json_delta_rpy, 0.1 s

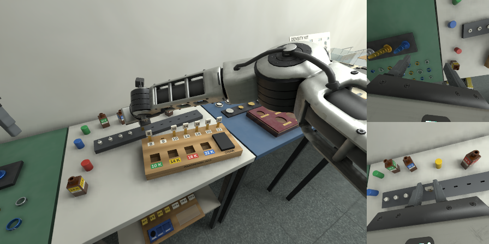R 575 143 902, 64 30 -71, 43 -90 0, 27. L 402 438 1002, 0 0 -100, 0 -100 0, 85. Base. Camera 126 -3 1240, 78 -3 -63, -4 -100 0

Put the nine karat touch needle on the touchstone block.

{"right": {"position": {"x": -0.1, "y": -0.6, "z": -7.3}}}
